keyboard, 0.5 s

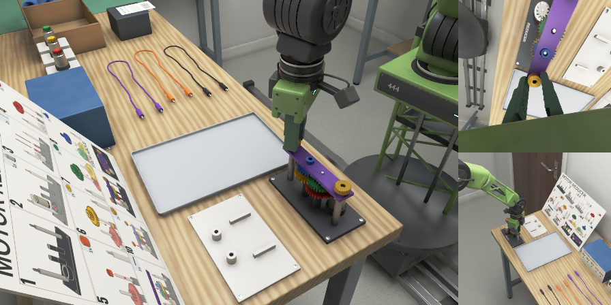R 96 421 501, 0 100 0, -45 0 -89, 23. Camera 514, -3 66 75, 100 4 0

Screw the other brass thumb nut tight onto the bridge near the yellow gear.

> e44 x23
